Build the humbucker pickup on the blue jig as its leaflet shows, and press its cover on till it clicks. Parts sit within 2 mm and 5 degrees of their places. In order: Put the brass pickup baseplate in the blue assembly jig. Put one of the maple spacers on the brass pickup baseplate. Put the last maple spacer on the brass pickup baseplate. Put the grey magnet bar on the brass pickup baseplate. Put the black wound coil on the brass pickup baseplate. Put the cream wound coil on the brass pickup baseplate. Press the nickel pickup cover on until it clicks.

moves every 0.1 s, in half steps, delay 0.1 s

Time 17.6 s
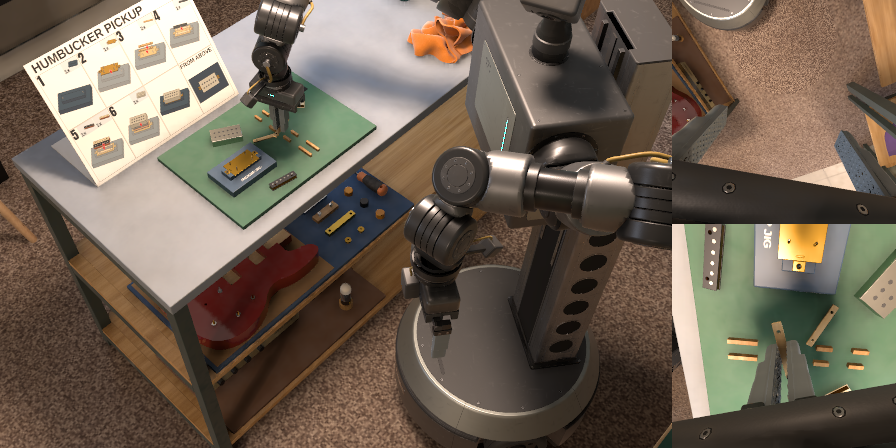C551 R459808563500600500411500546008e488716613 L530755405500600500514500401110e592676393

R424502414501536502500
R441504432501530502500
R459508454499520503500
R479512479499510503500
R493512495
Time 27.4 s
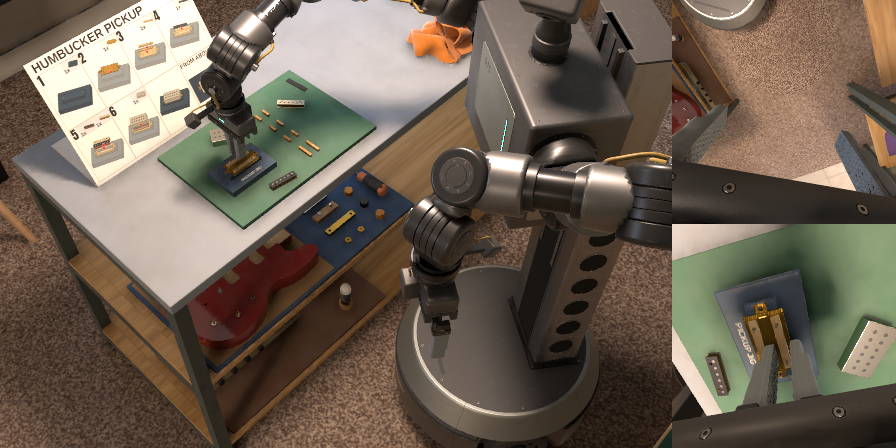C551 R438810549500600500430500572014e483722588 L530755405500600500514500401110e592676394

R543498606500564500510
R551500625500574500500
R556500629500578500500
R557500631500578500500e548504631
R556500629499580498500e558492621
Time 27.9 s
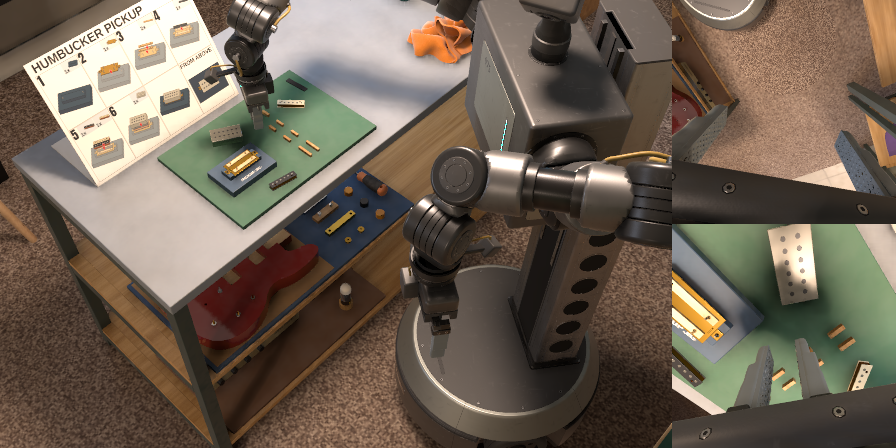C551 R449809575499600500477500597024e488721618 L529755405500600500514500401110e592676393

R557500631499580498500e566494614
R556508629501578497500e568512609
R555524627501576497500e568530602
R545534605502564499500e559532581
R533534575500546500500e545526555
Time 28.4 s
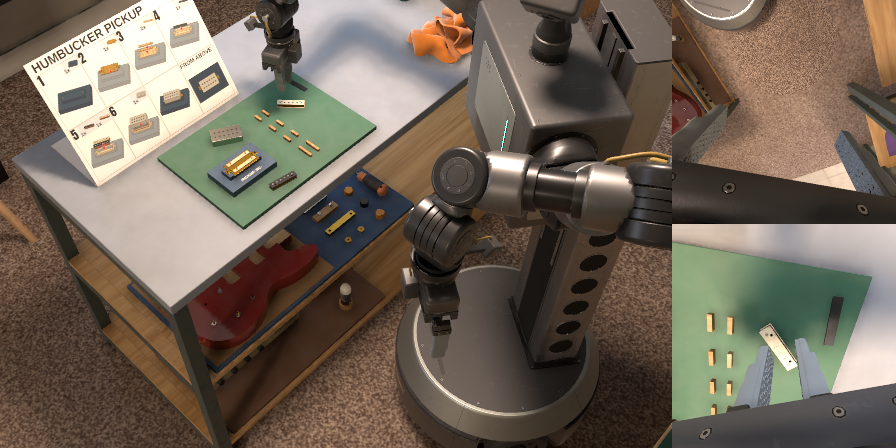C551 R462810604500600500538500593024e505723647 L530755405500600500514500401110e592676393

R519522542500528500500
R508510518
hold
hold
hold
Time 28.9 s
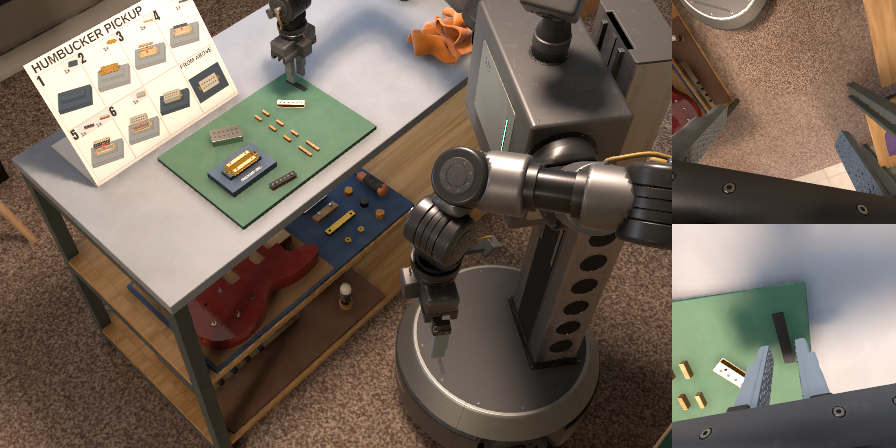C551 R468816618500600499563501577024e512727655 L530755405500600500514500401110e592676393

R498512501
R499526503500502500500
R499530503
R498524501
R500514500
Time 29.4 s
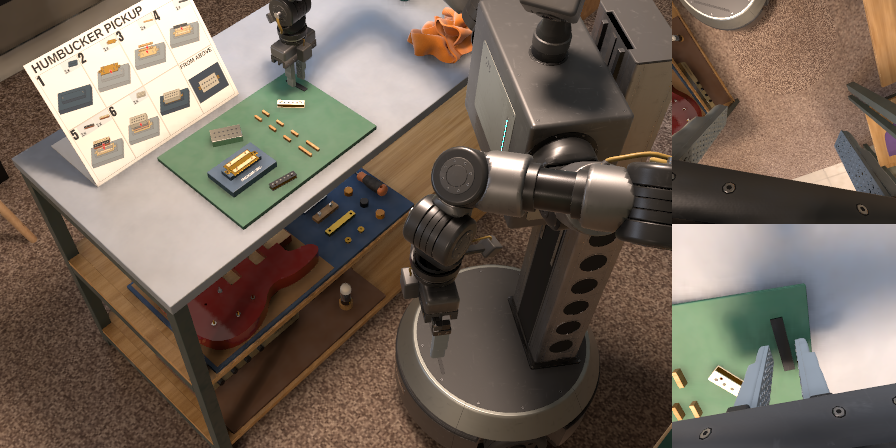C551 R467820619500600500564500577024e511729655 L529755405500600500514500401110e592676393

R500506500
hold
hold
R500500500500500500485
hold
hold
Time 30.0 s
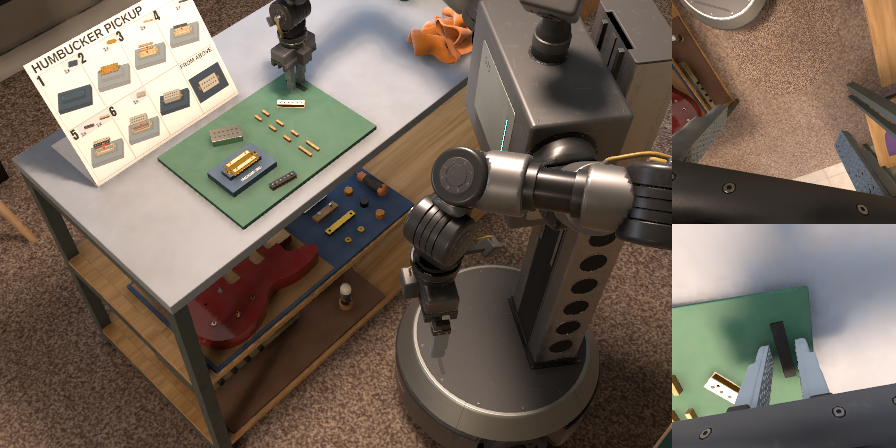C551 R467822619500600500564500577023e510730655 L529755405500600500514500401110e592676393

hold
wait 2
R501484497500502500497
R498466492500504500497
R489444472500518500497
R479434445500536500500
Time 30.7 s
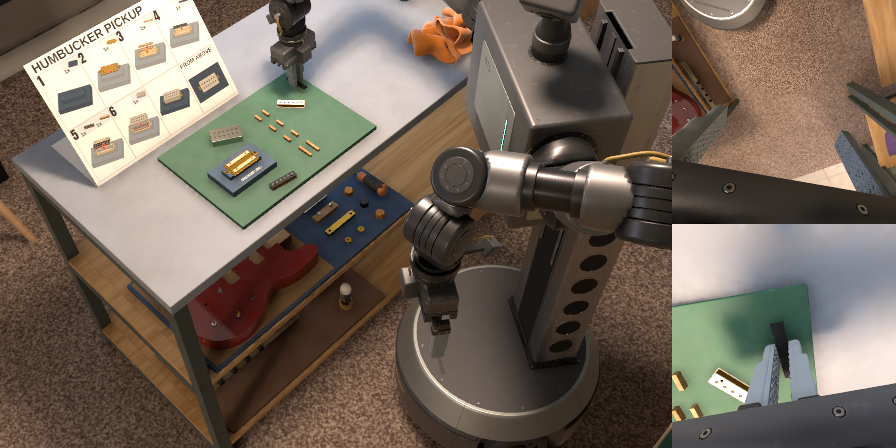C551 R467819618500600500565500576012e511728655 L529755405500600500514500401110e592676393

R467444413502556499500e451458433
R459468390502570499500e438456409
R453488379500578500500e432474398
R452496378500580500500e435492396
R454500377500582500500e440500392
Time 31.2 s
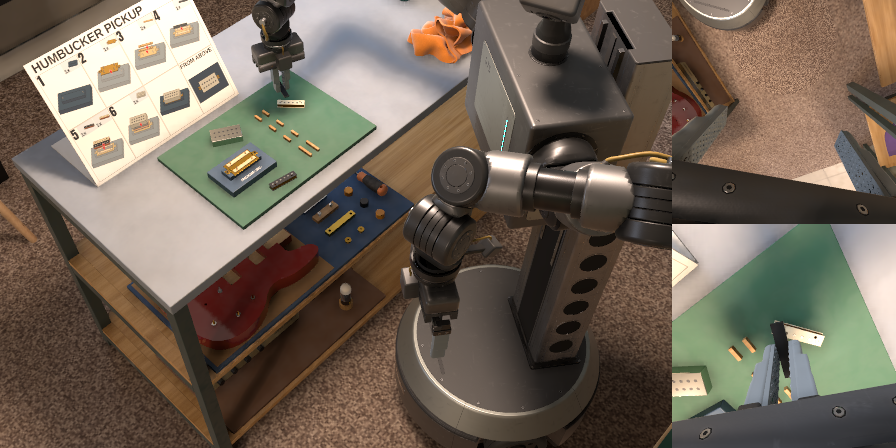C551 R459808597500600500593500537012e499720638 L529755405500600500514500401110e592676394

R455502378498580501500e448496387
R454500377497580502500e456502389
R453498375497580502500e462514391
R455500378497580502500e468518390
R457500386497574502500e479506388
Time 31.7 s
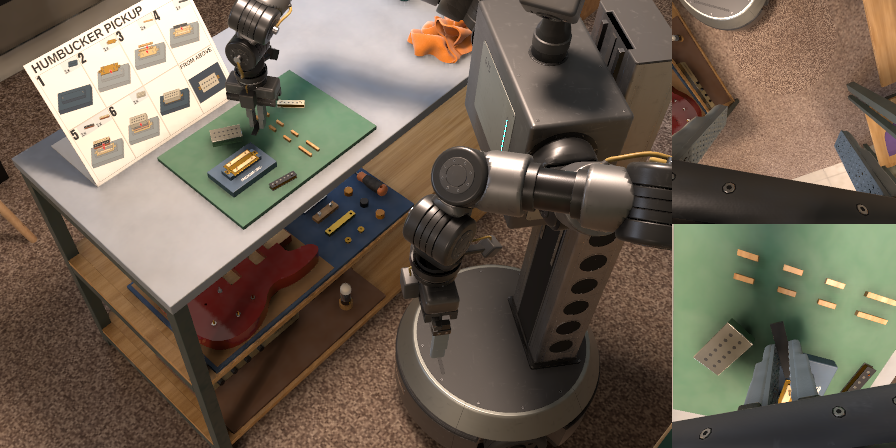C551 R447808566500600499595500468012e486720610 L530755405500600500514500401110e592676394

R466504411495558503500e487506416
R478506439495540503500
R489510472497520502500
R495512491
hold
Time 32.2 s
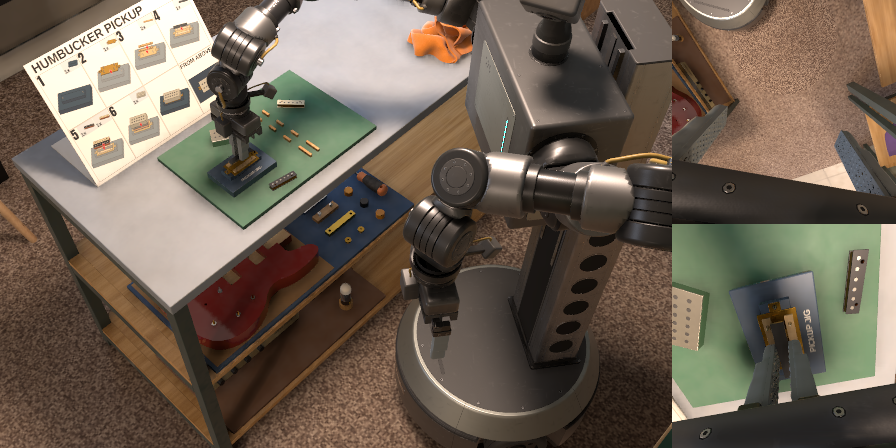C551 R440810546498600497572500431012e482723591 L530755405500600500514500401110e592676393

hold
hold
hold
hold
R499502503
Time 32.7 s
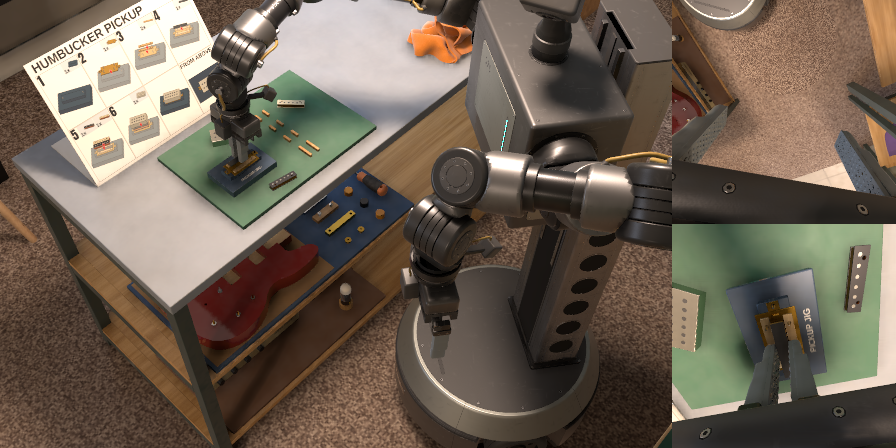C551 R440811546497600497572500430012e482724591 L530755405500600500514500401110e592676393

hold
R500506500
R500508500
R500512500
R501512502
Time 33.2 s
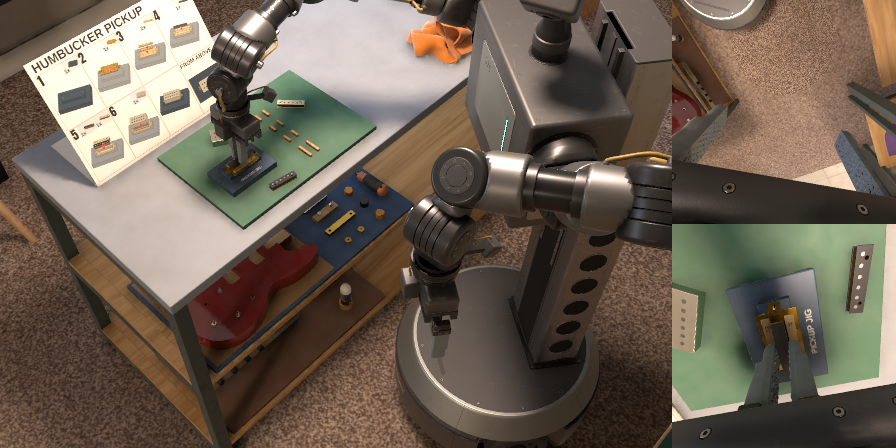C551 R439812546497600497572500431012e482725591 L530755405500600500514500401110e592676393

R503510501
R504506503
hold
hold
hold
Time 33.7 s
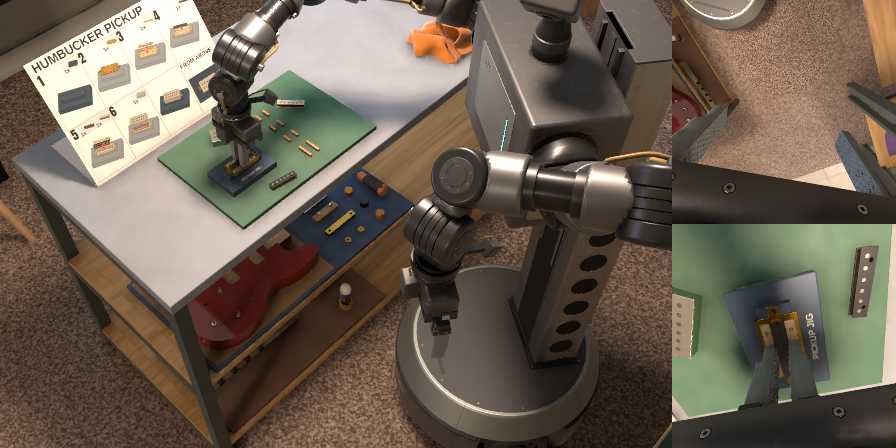C551 R440814546497600497572500431012e482726591 L530755405500600500514500401110e592676393

R500500500500500500508
hold
hold
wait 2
R501492502503500498500
R504482503506500494500
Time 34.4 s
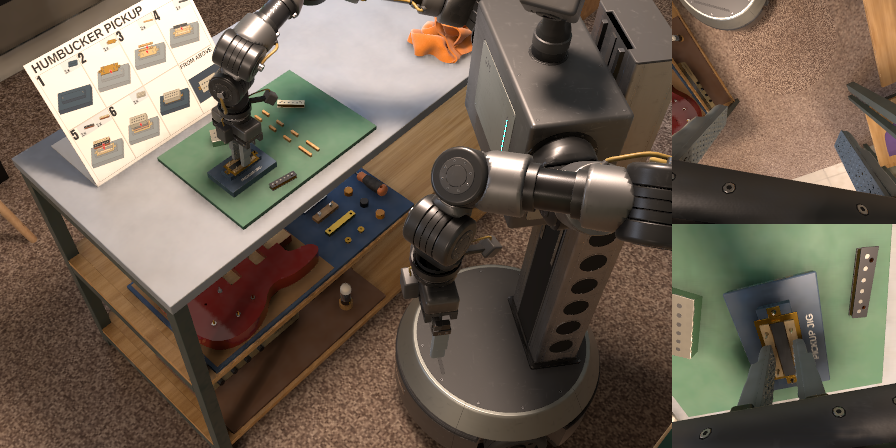C551 R440814546497600497572500431020e482726591 L530755405500600500514500401110e592676393

R508478498506502494500
R519482494503504498500
R545488482500508500500e507474508
R570496474500514500507e508474514
R587500467500518500500e504486511
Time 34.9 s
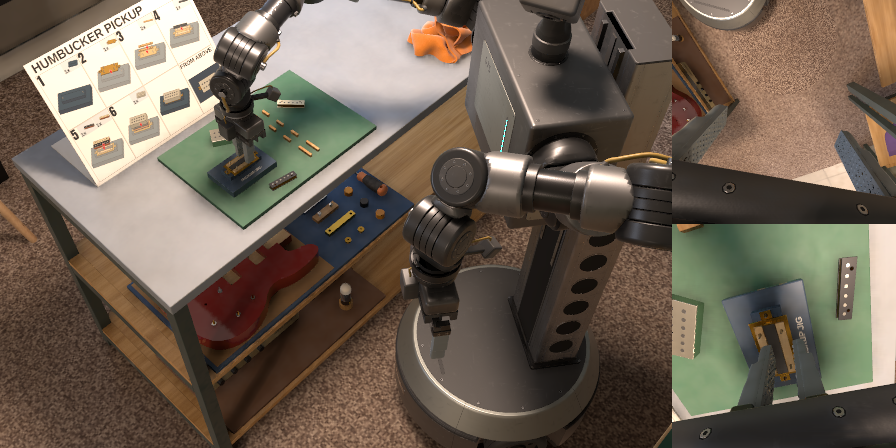C551 R444810545500600500570500428020e483722589 L529755405500600500514500401110e592676393

R589506466500518500500e501500513
R568518474499514498500
R541530484499508498500
R518530492
R507524496
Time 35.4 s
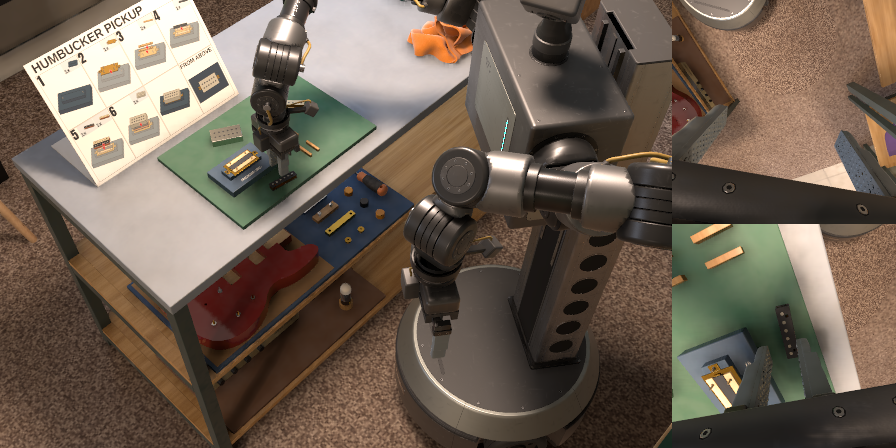C551 R461812538500600500561500420027e483722591 L530755405500600500514500401110e592676393

R502514499
hold
hold
hold
R501510502
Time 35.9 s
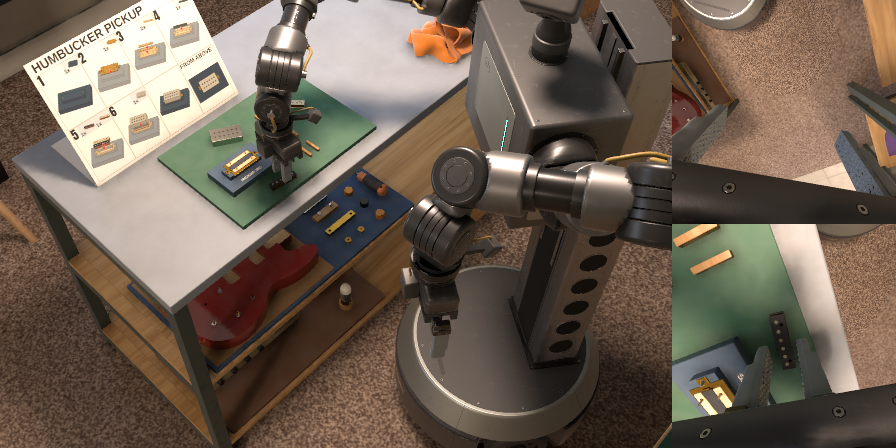C551 R463816537500600500560500420027e482725591 L530755405500600500514500401110e592676393

R501522502
R501528502
R500524500
R500514500
hold
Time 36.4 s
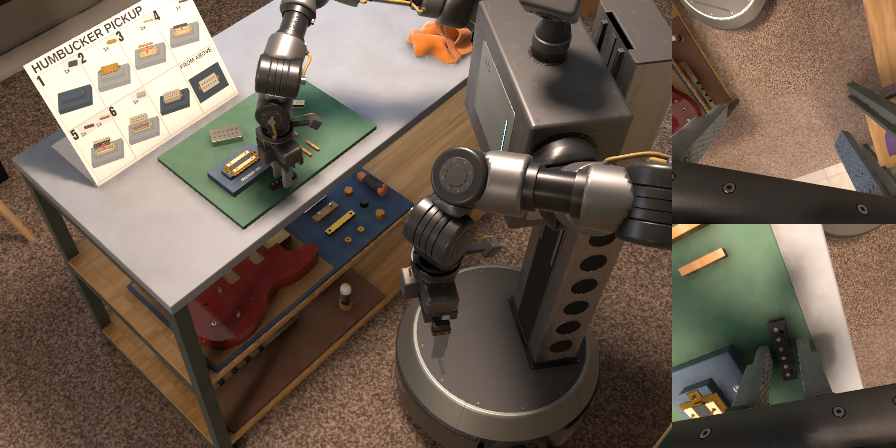C551 R463821538500600500560500420027e482728591 L529755405500600500514500401110e592676393

hold
R500500500500500500483
hold
hold
hold
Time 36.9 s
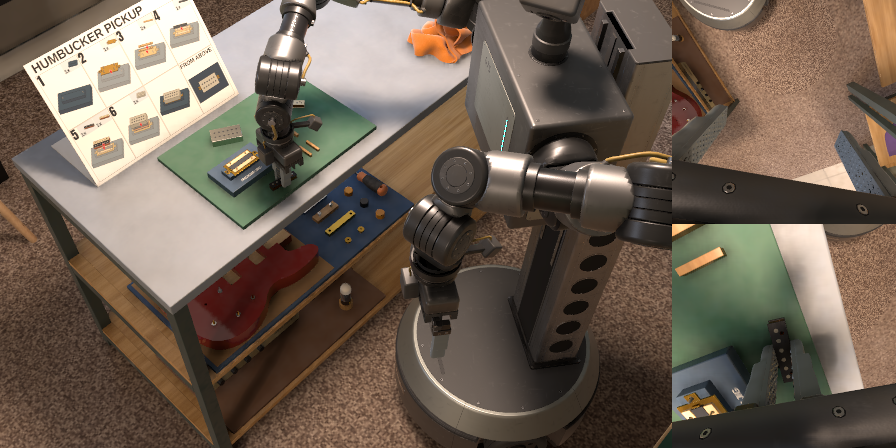C551 R463822538500600500560500420015e481729591 L530755405500600500514500401110e592676393

hold
R501500502500500500494
R501500502500500500504
hold
R500500500
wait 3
R498486501
R492468502
R473444508500494500500
R450432517500490500500e512450500
R423442527500484500500
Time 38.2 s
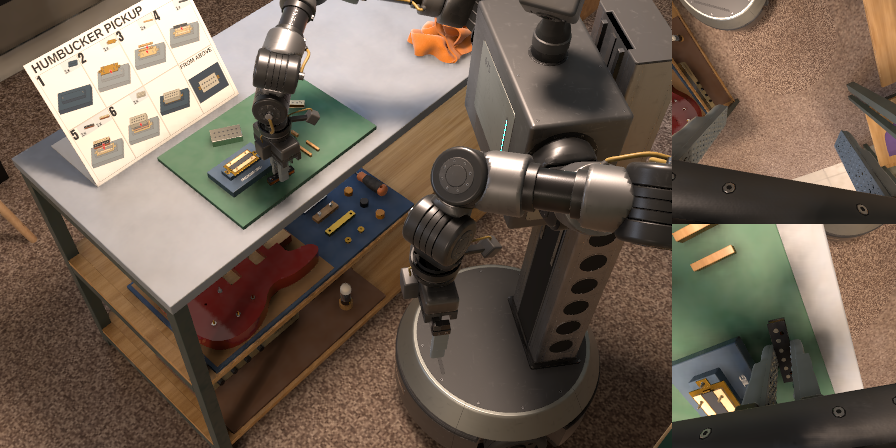C551 R461816538500600500561500421015e482725591 L529755405500600500514500401110e592676393

R409464530500480500500
R421488526501482502500
R444502518501488502500
R474512510
R490512503
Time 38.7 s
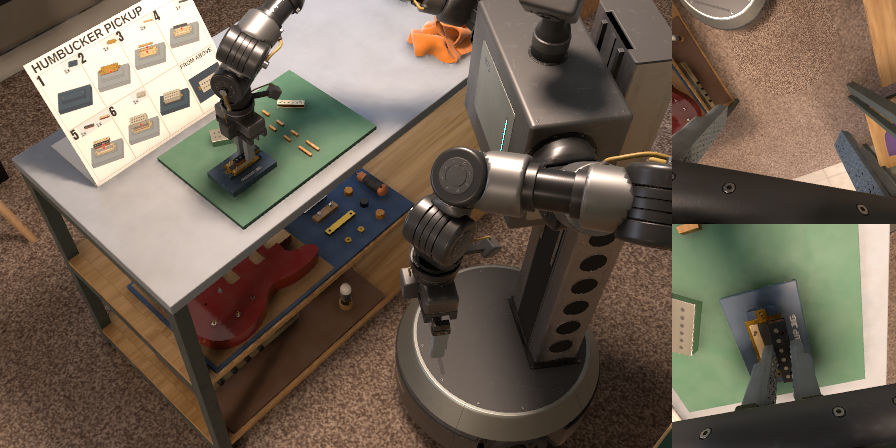C551 R443808544500600500571500430015e483720588 L529755405500600500514500401110e592676393

hold
R500502500
hold
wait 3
R500502500
R500506500
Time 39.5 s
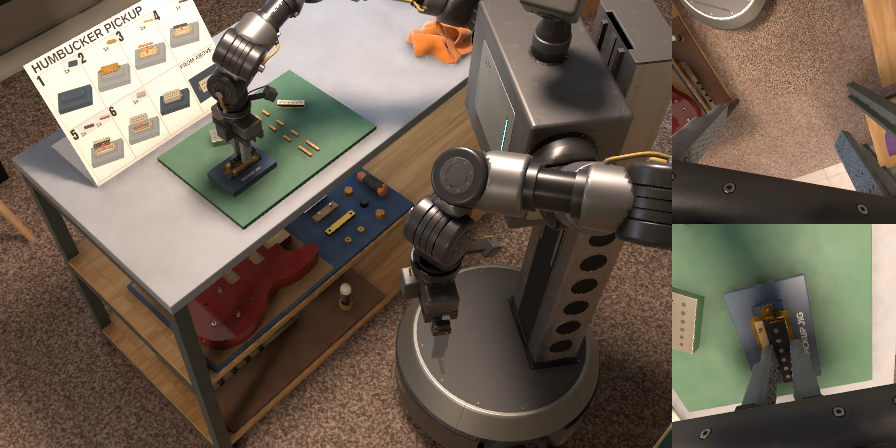C551 R441810545500600500572500430015e483722587 L530755405500600500514500401110e592676393

R500508500
R500508500
R500508500
R500510500
R500510500
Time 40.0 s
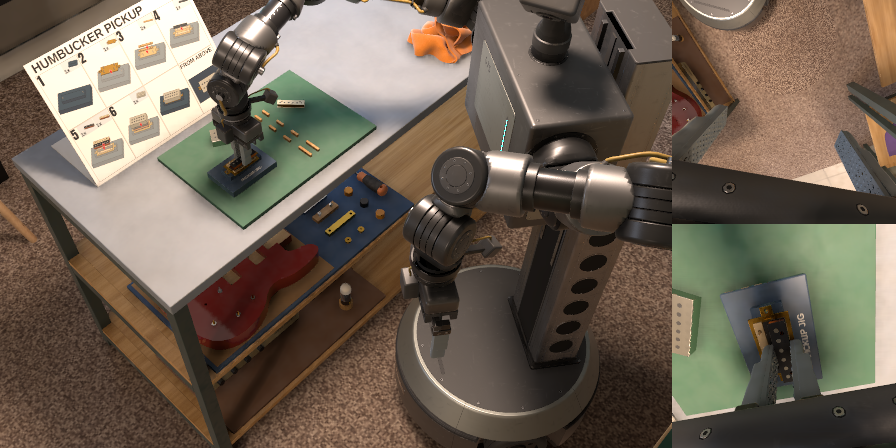C551 R441812545500600500572500430015e483723587 L529755405500600500514500401110e592676393

hold
R500502500
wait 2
R500502500500502500510
R500502500500502500508
R500502500500500500500
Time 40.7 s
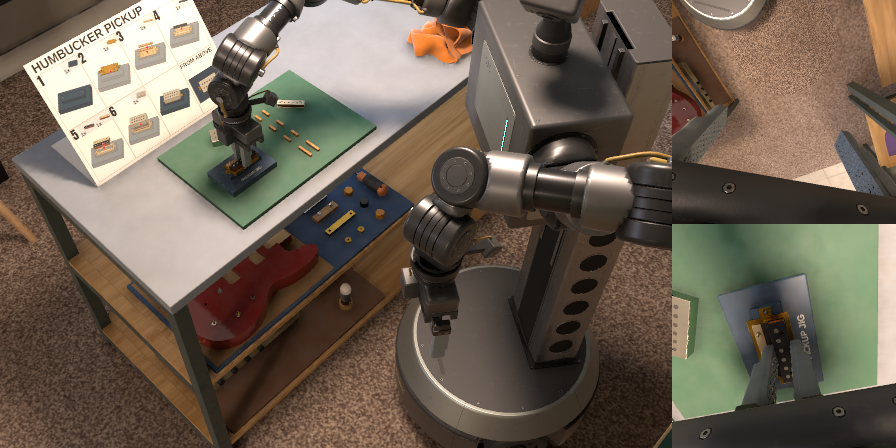C551 R441813545500600500571500430015e482724587 L530755405500600500514500401110e592676393

hold
hold
hold
R501492502
R501482502
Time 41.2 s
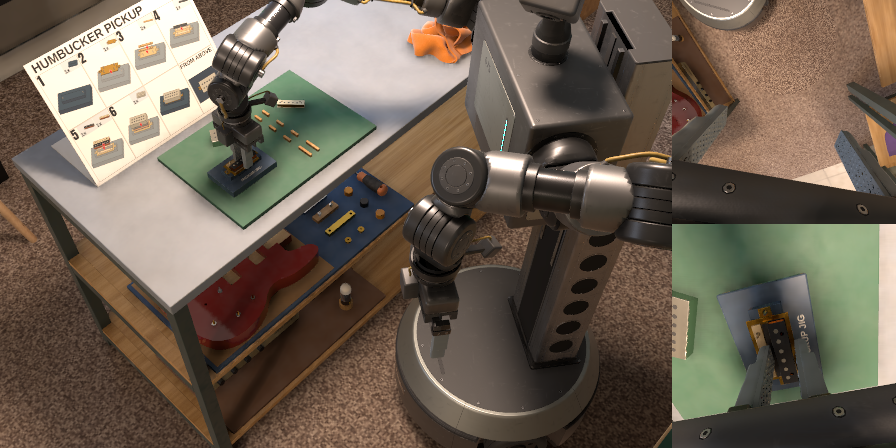C551 R441813545500600500572500430023e482724587 L529755405500600500514500401110e592676393

R502476508500498500500
R508480518500492500500
R519488547500484500500e508478551
R533496580500472500500e514474586
R545498610500462500540e523474615
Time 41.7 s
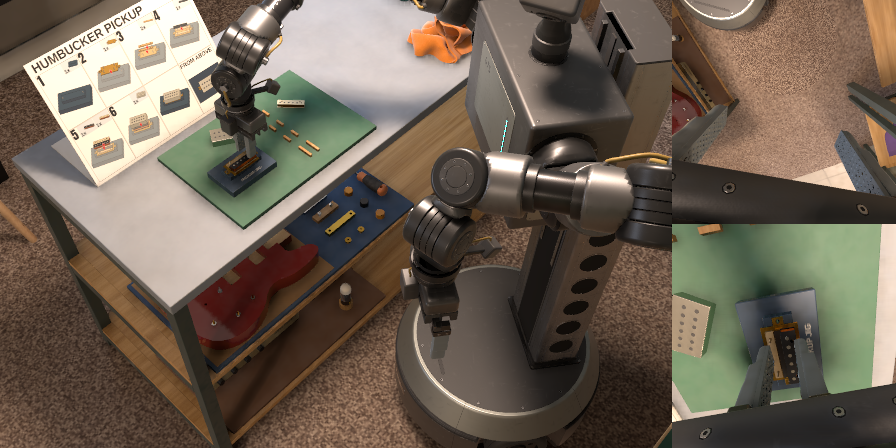C551 R444809551500600500577500436023e483720592 L529755405500600500514500401110e592676393

R552500622499456498540e532478622
R553500628499454498540
R554500626500454500536
R553510624500454500500
R552528622502456499500e549530612
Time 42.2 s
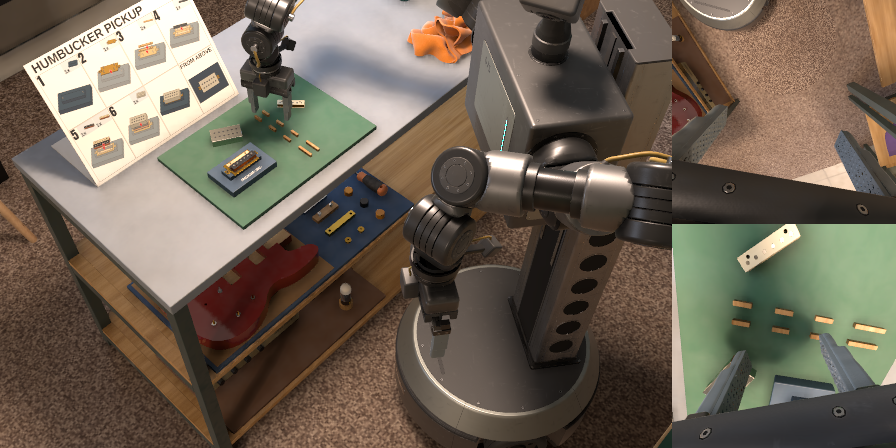C551 R457809581499600500595501470076e492715622 L529755405500600500514500401110e592676393

R544536604502462499500
R530534575502472499500
R516522541500484500500
R509510516
hold
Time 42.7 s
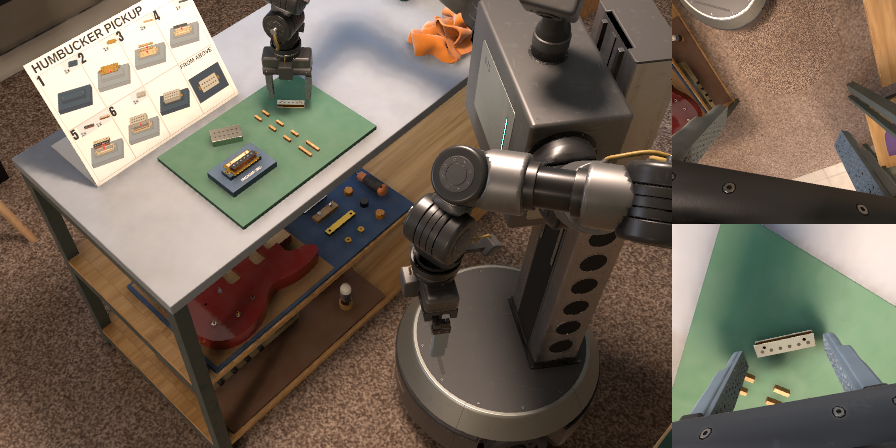C551 R465816601500600500600500494077e502721643 L529755406500600500514500401110e592676393

hold
hold
hold
hold
R499498498
hold
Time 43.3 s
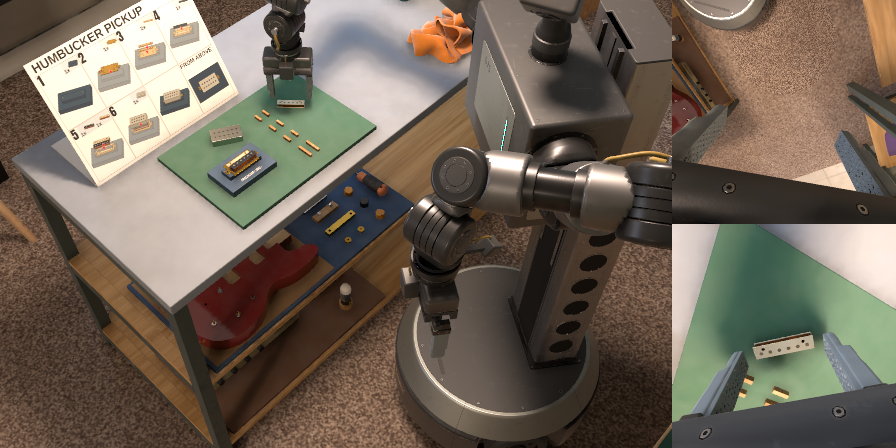C551 R465816601500600500600500494077e502722643 L529755405500600500514500401110e592676393

hold
hold
R498512501
R498522501
R500528500
R500522500
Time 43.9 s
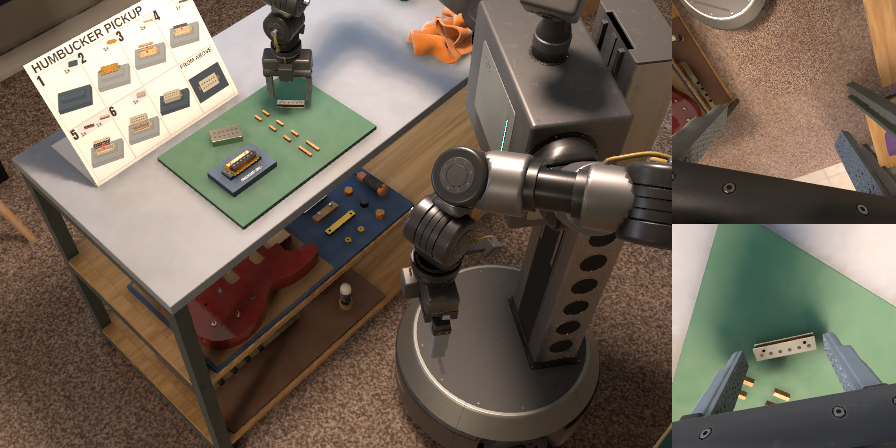C551 R465818601500600500600500494077e501723643 L530755405500600500514500401110e592676393

R500514500
R500506500
R500502500
hold
R500500500500500500483
hold
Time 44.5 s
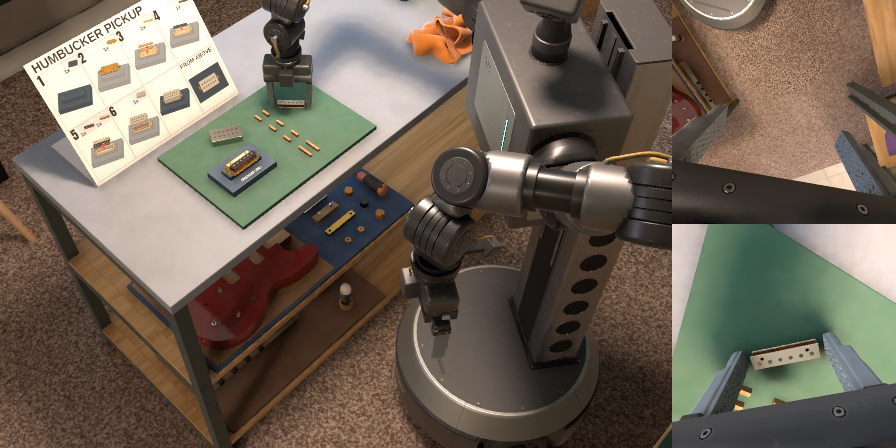C551 R465821601500600500600500494077e501725643 L530755405500600500514500401110e592676393

hold
hold
hold
hold
R500500500500500500493
R500500500500500500504
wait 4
R499482498500498500500
R494462490500494500500
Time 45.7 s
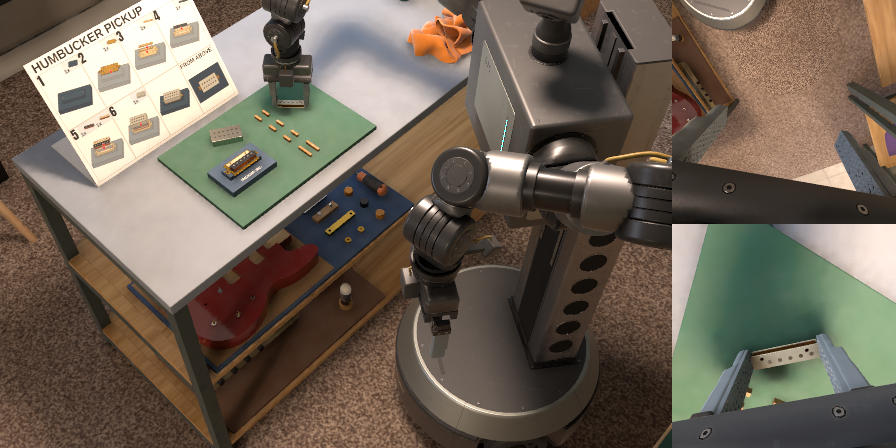C551 R465821601500600500600500494065e501725643 L530755405500600500514500401110e592676393

R482436464500484500500
R467426433502470499500e477444438
R451442404502456499500
R440470380500446500500
R436492373500442500500
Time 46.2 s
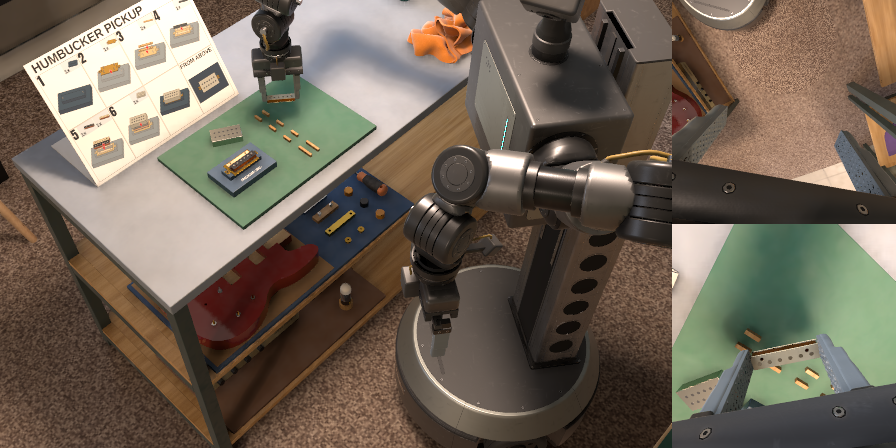C551 R458808589500600500599500514065e496715631 L530755405500600500514500401110e592676394

R434498374500442500500
R436500378498442501500e463498360
R439500378498444501500
R449502400499454503500
R463506429499468503500e486526418
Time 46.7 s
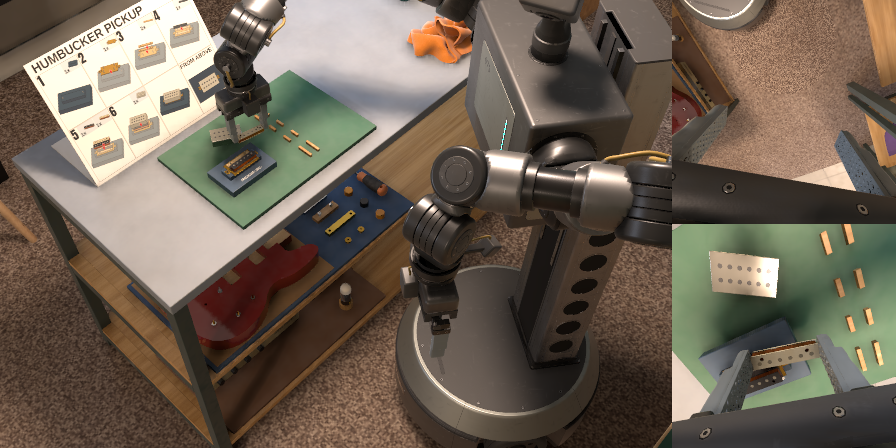C551 R442807558501600500580499560065e485715597 L529755405500600500514500401110e592676394

R480512463499482503500e491526459
R491512489e494518485
R498508501500498500500
R501502502
hold
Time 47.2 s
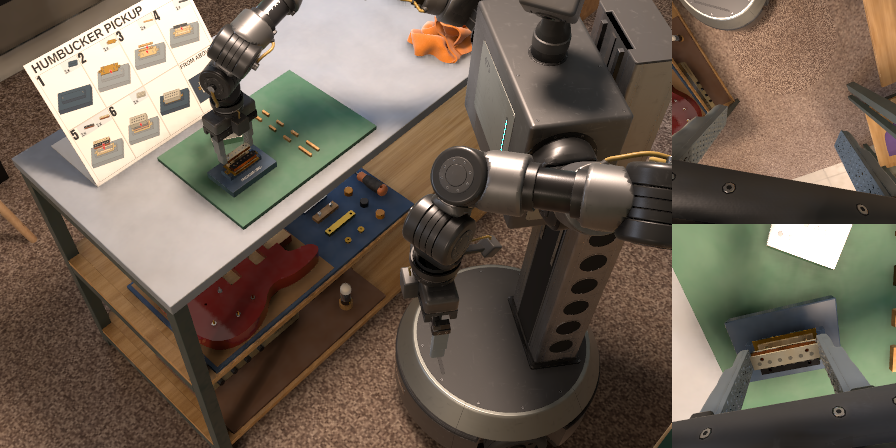C551 R437809548500600500569500572065e484719586 L529755405500600500514500401110e592676394

R501500497 L502500499
hold
R499500503
R499502503 L500500500
R499504503
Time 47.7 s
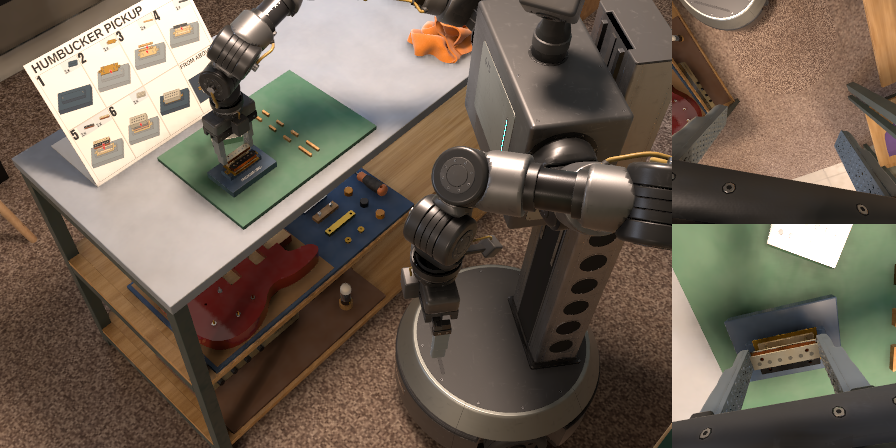C551 R437809548500600500569500572065e484719585 L530755405500600500514500401110e592676394

R500508500
R500510500
R500510500
R500510500
R500510500
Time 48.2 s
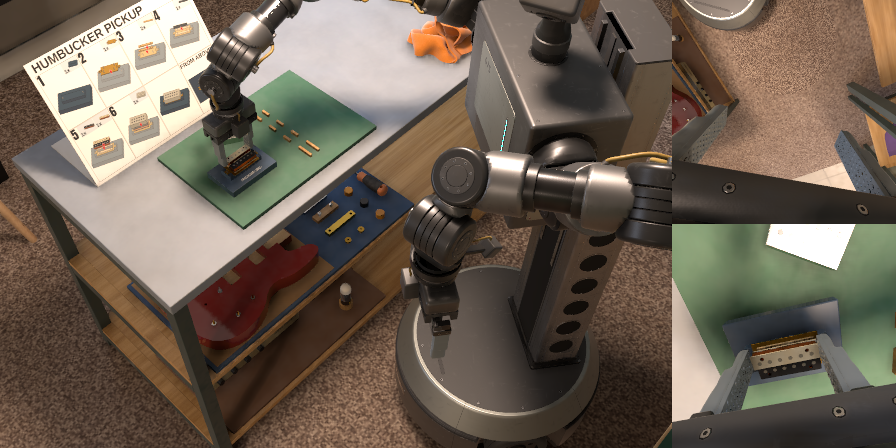C551 R437811548500600500570500572065e483721586 L530755405500600500514500401110e592676393

R500508500
hold
hold
R501500502500500500510
R501500502500500500508
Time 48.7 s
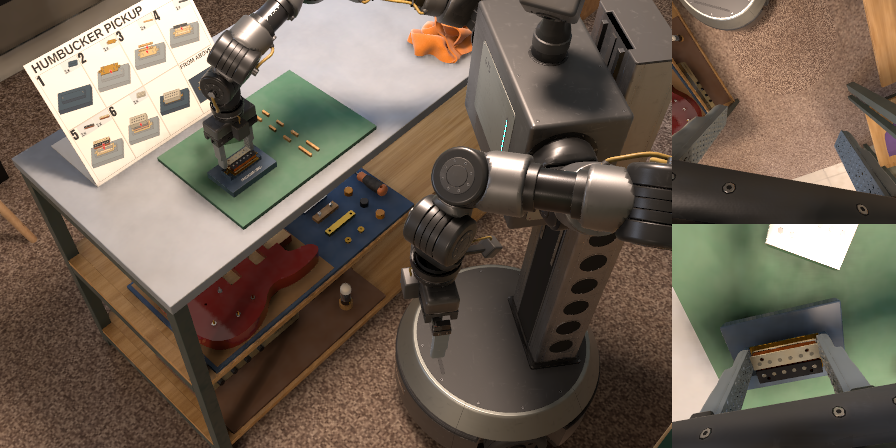C551 R437813548500600500570500572065e483722585 L530755405500600500514500401110e592676393

hold
R500500500
R500498500
R500488500
R501478502500498500500
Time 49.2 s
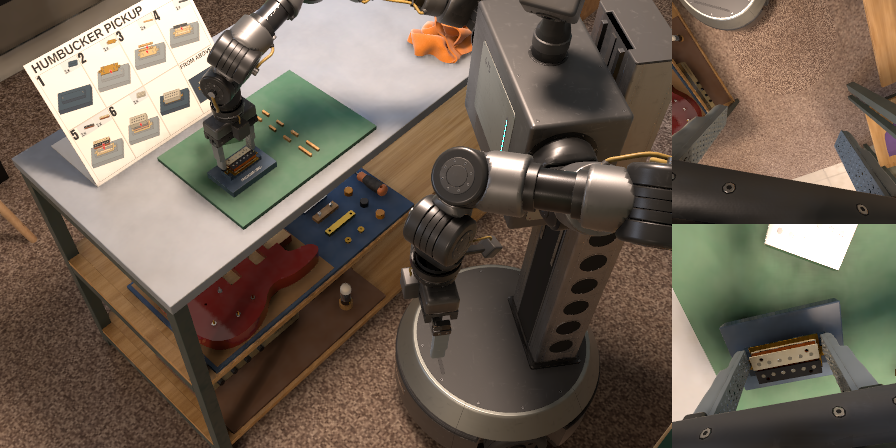C551 R437813548500600500570500572073e483722586 L530755405500600500514500401110e592676393

R497478511500486500500
R491484528500468500479
R479492553500438500500e500500530
R471500576500410500500e498510542
R467518589500394500500e496524546
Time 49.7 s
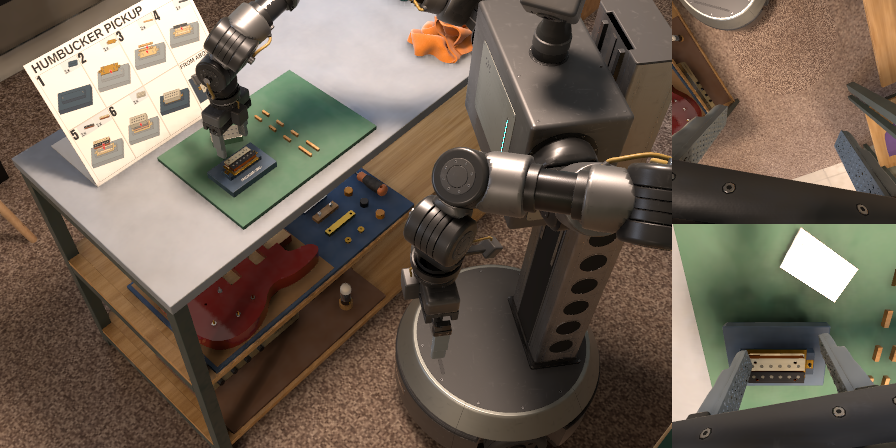C551 R435808555500600500544500590062e484719589 L530755405500600500514500401110e592676393

R467530589500396500500e495530540
R475534569500418500500e493536529
R483528544500444500500e496530521 L500500500
R494518522500470500500
hold
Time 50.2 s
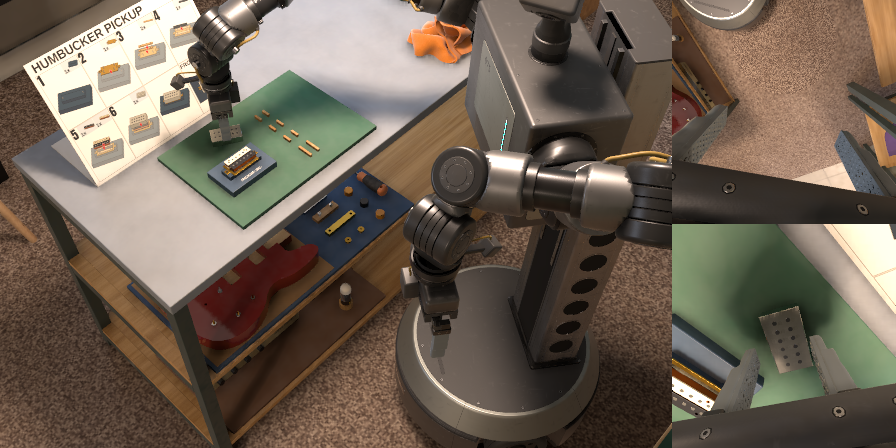C551 R428815572500600500476500597052e482726597 L529755405500600500514500401110e592676393

hold
R500500500
hold
R500506500
R500514500
R500522500
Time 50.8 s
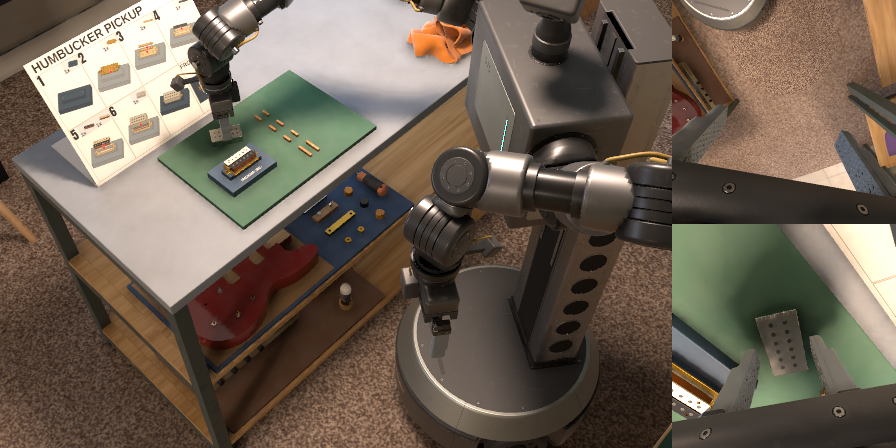C551 R428816573500600500474500597052e482727598 L530755405500600500514500401110e592676393

R500522500
R500518500
R500510500
hold
hold
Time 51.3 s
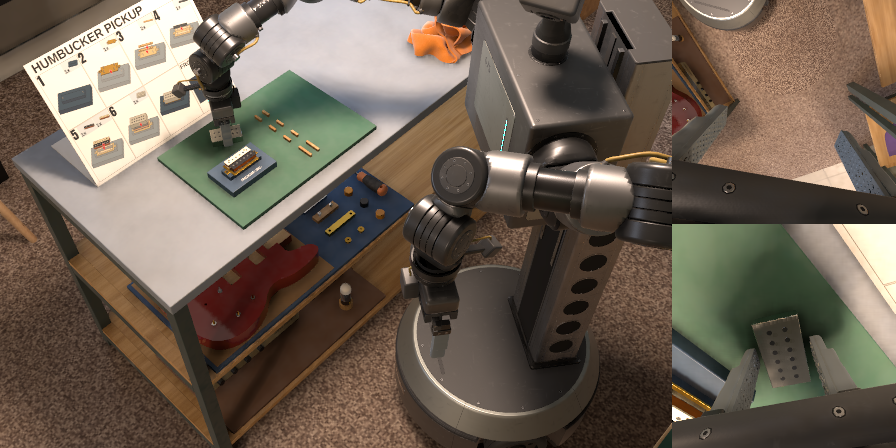C551 R428821573500600500474500597052e482730598 L530755405500600500514500401110e592676393

R500500500500498500460
R500500500500498500460
R500500500500500500460
R500500500500500500460
R500500500500500500490
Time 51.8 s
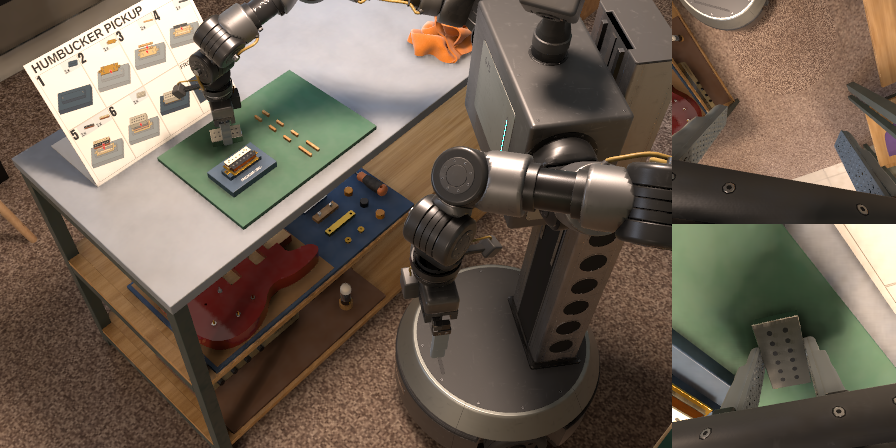C551 R428821573500600500473500596040e482730598 L530755405500600500514500401110e592676393

R500500500500500500490
R500500500500500500490
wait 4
R501482497
R504462491500494500500
R515436466499480503500
R529424438497464504500
R542438408497448504500
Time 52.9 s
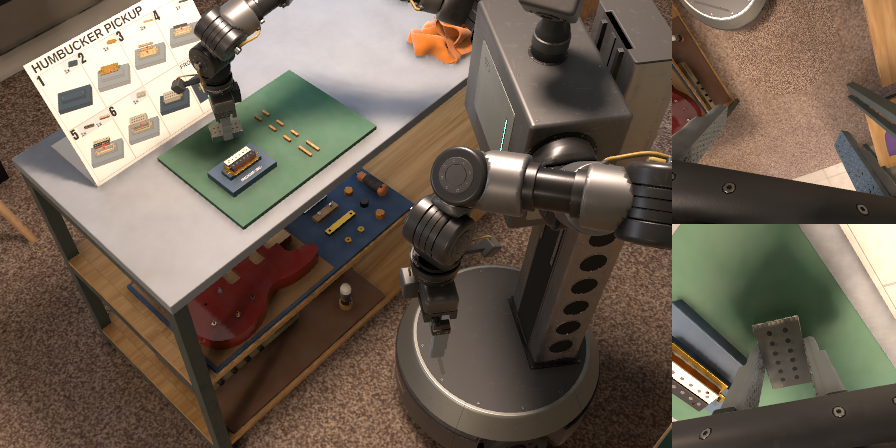C551 R430812569499600499465500594040e483725597 L529755405500600500514500401110e592676393

R548466393497438504500
R543492405497444504500
R532502430496460505500
R515510466497480502500
R507512487498492501500
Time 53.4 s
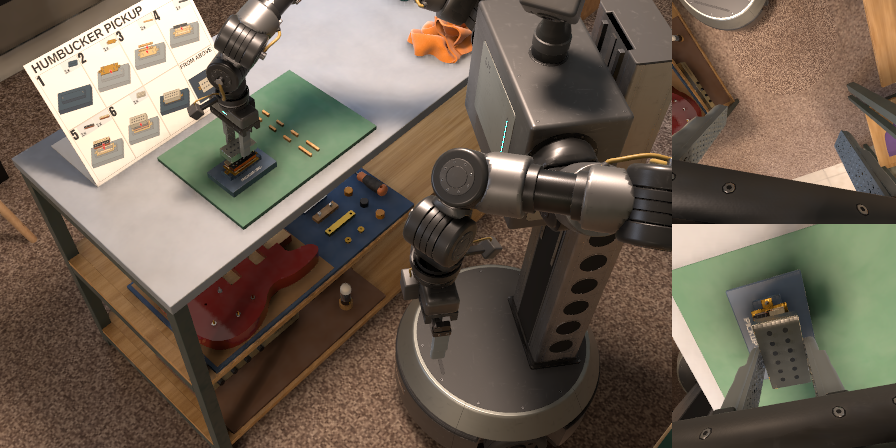C551 R439806547496600496429500571040e484717592 L530755405500600500514500401110e592676393

hold
hold
hold
hold
R500500500
hold
